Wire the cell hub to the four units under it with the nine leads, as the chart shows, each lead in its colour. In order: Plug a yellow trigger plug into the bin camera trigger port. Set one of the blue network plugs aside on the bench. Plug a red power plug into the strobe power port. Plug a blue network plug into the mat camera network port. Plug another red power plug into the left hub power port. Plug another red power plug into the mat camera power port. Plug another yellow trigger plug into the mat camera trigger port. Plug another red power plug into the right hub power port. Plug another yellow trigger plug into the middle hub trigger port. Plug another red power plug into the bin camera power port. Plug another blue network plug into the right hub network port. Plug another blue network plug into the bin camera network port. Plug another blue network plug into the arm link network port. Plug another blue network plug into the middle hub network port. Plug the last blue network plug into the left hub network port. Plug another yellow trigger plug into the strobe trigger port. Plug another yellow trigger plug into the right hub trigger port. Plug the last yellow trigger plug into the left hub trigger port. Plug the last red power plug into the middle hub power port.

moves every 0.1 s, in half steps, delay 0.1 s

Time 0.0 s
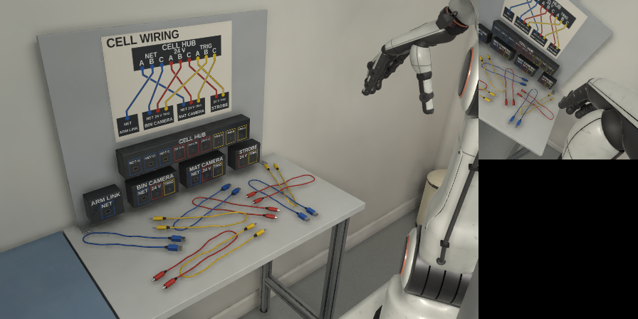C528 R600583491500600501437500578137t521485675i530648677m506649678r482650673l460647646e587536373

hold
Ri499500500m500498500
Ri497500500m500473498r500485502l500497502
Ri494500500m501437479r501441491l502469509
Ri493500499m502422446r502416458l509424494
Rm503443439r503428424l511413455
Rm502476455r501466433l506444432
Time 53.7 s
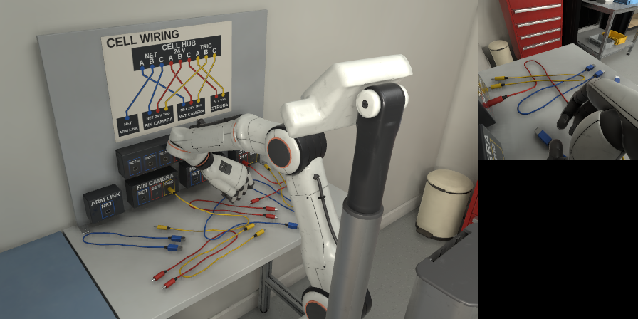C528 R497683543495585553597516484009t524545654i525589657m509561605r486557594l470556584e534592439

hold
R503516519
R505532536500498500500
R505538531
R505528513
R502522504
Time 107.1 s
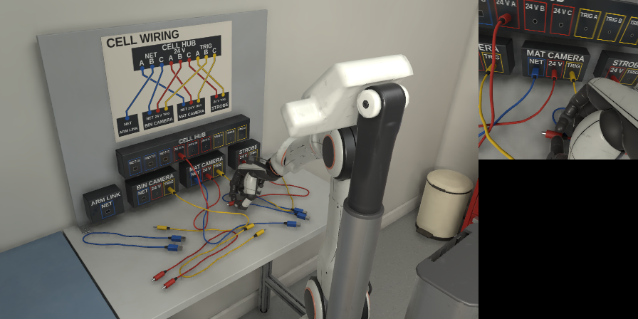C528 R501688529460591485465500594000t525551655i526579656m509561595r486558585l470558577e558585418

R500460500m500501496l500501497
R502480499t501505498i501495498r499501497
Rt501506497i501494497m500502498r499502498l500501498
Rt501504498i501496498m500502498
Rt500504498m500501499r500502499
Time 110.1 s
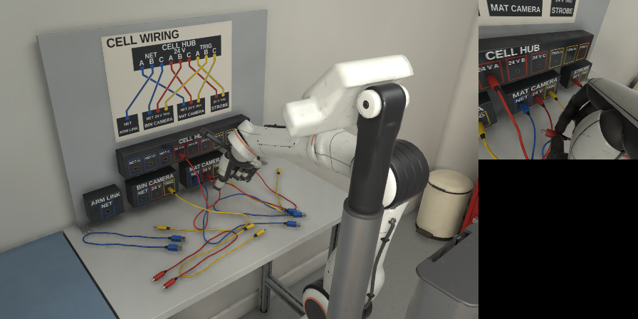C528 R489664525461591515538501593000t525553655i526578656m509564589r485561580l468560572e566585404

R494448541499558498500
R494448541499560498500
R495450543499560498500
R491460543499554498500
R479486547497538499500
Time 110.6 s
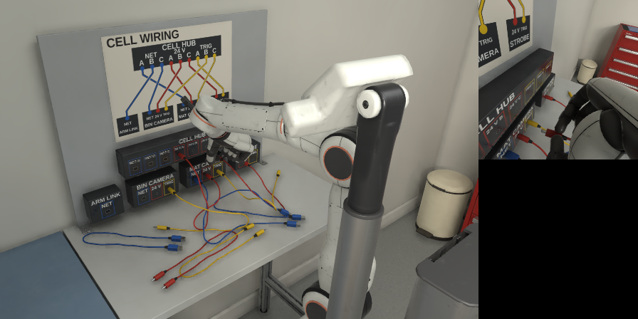C528 R489650537474591533580501560000t525553655i526578656m509564589r485561580l468560572e551585421

R471508549497522499500
R475520540499510498500
R483518524
R494508510
Rt503521489i504481489m500501499
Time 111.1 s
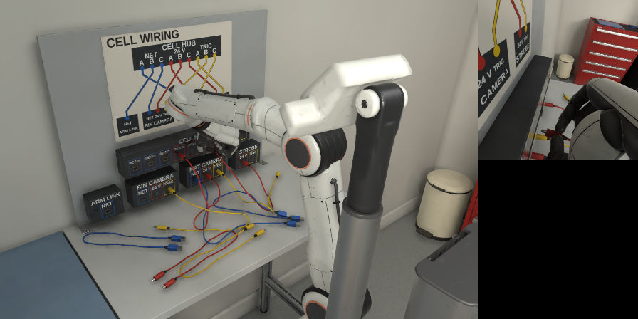C528 R483652547480591535588501547000t525553655i526578656m509564589r485561580l468560572e541588431

Rt502517491i503485492m500501498r500501498l500500499
Rt501512494i502489495m500501497l500501498
Rt501511494i502490495m500500499l500500499
Rl501500500
R503498496m500499501r500500501l501499501
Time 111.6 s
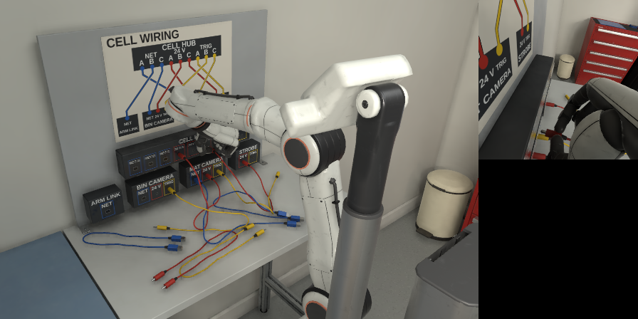C528 R483652547480591536588501547000t525552655i527578656m509565587r486562578l468560571e541588431

hold
hold
hold
hold
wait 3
R500502504500494500500
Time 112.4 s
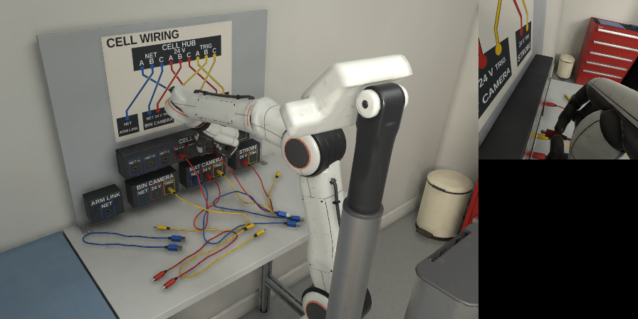C528 R483652547480591536588501547000t525552655i527578656m509564588r486562579l468559572e541588431

R497504508500488500500
R497502508
R496498506t502514493i502488494m500500501l501500501
R496498505t502513493l501500500
R497498504t501511494i501490495
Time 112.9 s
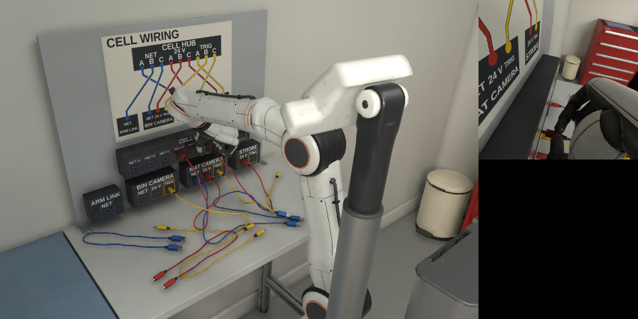C528 R482653549478591534586501552000t525552655i527578656m509564589r486562579l468559572e541588432

R497498504
R498498505t502514493i502488494
R498496505t503516492i503486492
Rt503518491i503484491
R499496503t504520489i503481489
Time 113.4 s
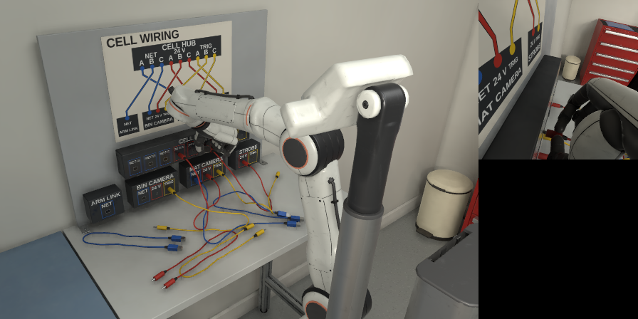C528 R481653550478591534586501552000t524552655i527578656m509564589r486562579l469559572e540589432

Rt504523488i504480488
Rt505524487i505479487
hold
hold
R502498504500496500500
R503498505499492498500
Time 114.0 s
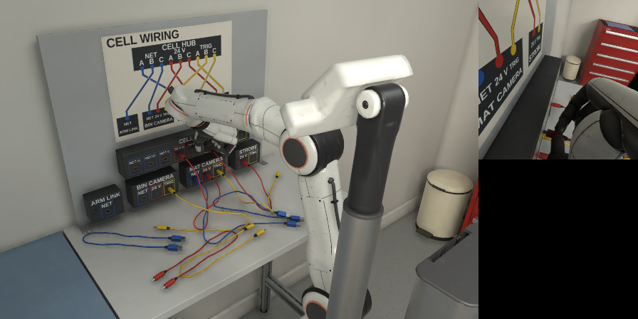C528 R481653550478591534585501552000t524553655i526578657m509564589r486562579l469559572e541589432

R501496506497494499500
R497496508
R495498512
R493498513
R491498514
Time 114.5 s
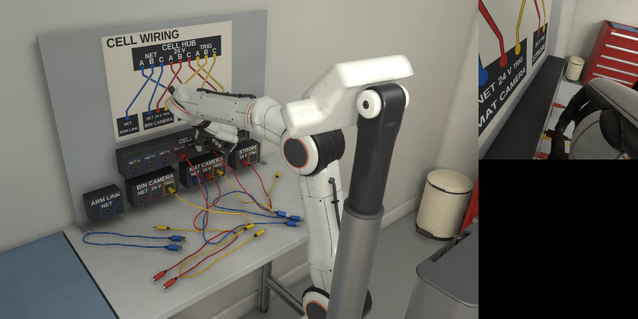C528 R481652550477592532583501555000t523553655i526578657m509564589r486562579l469559572e541589432

R491498514t505523487i505478486
R491500514
R493498513
R493500513
hold
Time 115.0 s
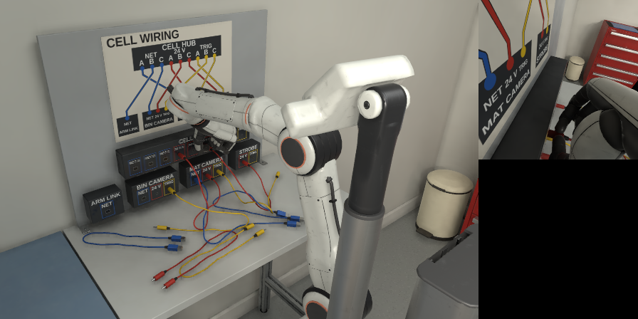C528 R480652552477592532584501555000t521553654i526579657m509564589r486562579l469559572e539589434

hold
R496500506t505517491i504483490
R499500503t502506497i501494497
R499498503t500499500i500501500
R501494502t500499500
R503484496t500498500i500502500
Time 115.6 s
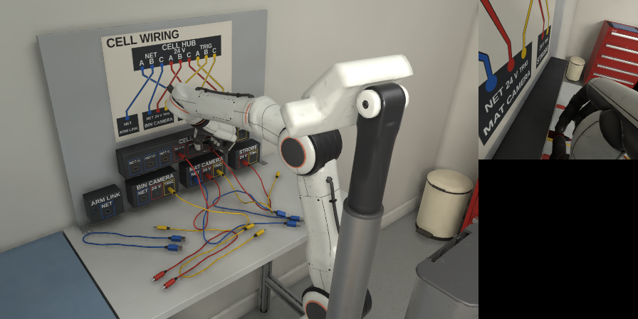C528 R479652552477592533583501555000t521552654i526580657m509564589r486562579l469559572e540589433

R511472486t500497500i500502500
R521460467500498500500t500494500i499507499m500499503r500499502l500499502
R527458443500494500500t502494500i499507499m500499508l501496504
R508466415502484499500m500497511r500497508l500499506
R484480394500476500500i500502500m500498510r500498505l502497505
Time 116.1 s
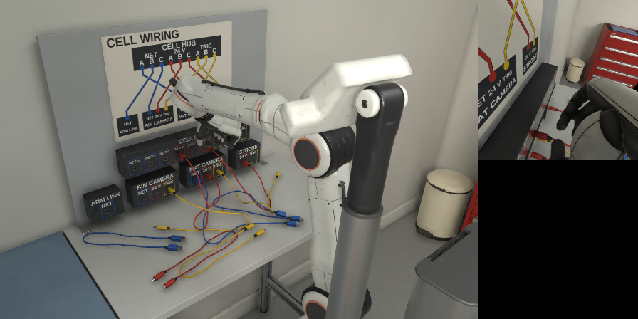C528 R483643540475591532580501560008t523546654i525588656m509562596r486560582l469557575e548586423

R466492382500470500500t502500500m499500508r500498509l501499507
R458502384500468500500r500499507l501500504
R449530396498466501500m500501503r500499507l500501504
R444556412498466501500m500500502r500500503l501500503
R441576425499464503500r500500502l500500502
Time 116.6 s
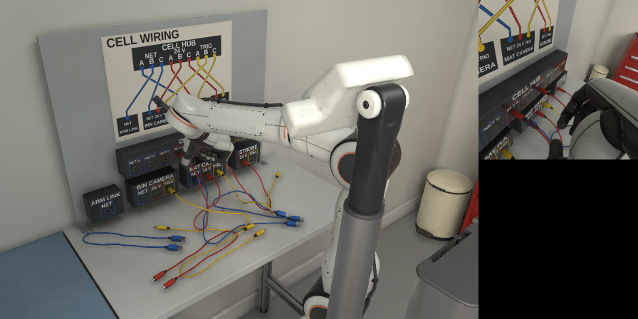C528 R470648511467591525559499581008t525546654i525588656m509562604r486558593l469556583e562585411

R441584434499466503500l501499502
R445592441497470504500
R450602447496472502500
R472612467498482501500
R490612485499492503500
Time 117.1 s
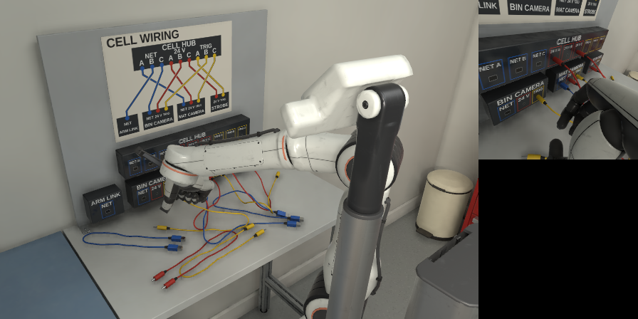C528 R456674496462591516537499593008t525546654i525588656m509561605r486558594l470555585e561585412

R498574496
R502524499
hold
R503500501
R496504502
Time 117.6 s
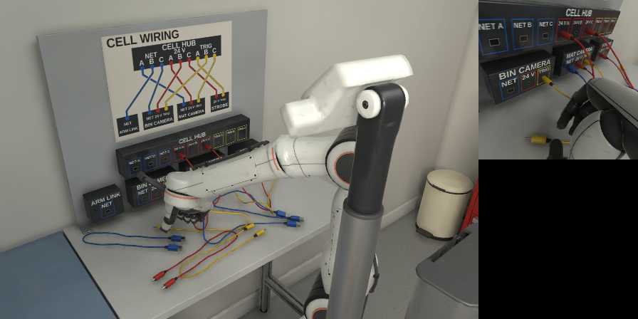C528 R456684495460590515536500593008t525546654i525588656m509561605r486558594l470555585e558585413

R481516507
R466528513
R470534511
R487528505
R496522502
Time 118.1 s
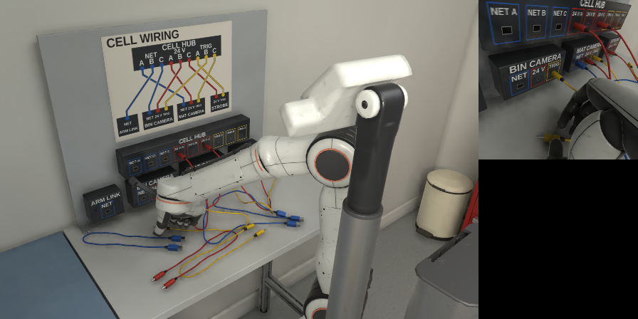C528 R450690497461591515536500593008t525546654i525588656m509561605r486558594l470555585e551585417

R500514500
R502508499
hold
Rt499499501
Ri499500501
Rt499502501i499498501
Rt499504501i500496501
Ri501495500
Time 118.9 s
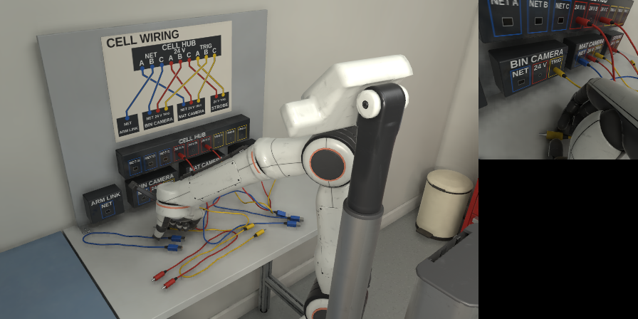C528 R449692498460590515536500593006t525547654i525587657m509561605r486558594l470555585e549585418

Rt500504500i501495500
Ri501495500
Ri500495500
Rt500502500i500499500
Rt500501499i500497499r500500499l500500499
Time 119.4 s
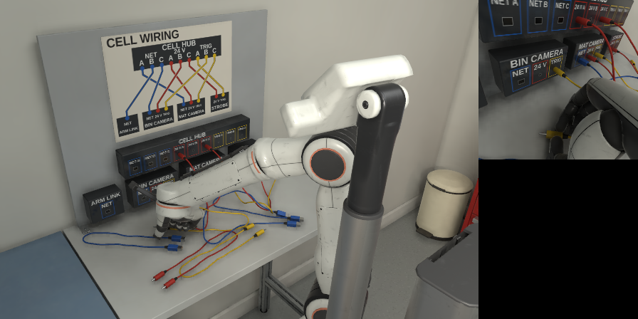C528 R449692498460590515536500593000t525551654i526581657m509561605r486558594l470555585e549585418

Rt500505498i501494497m500500496r500500496l500500497
Rt500508497i501491496l501500496
R503502501t500508497m500500495r500500496l501501496
R503496501t500508497m500500495r500500496l501501496
R503486501i501493497r500500496l501501496
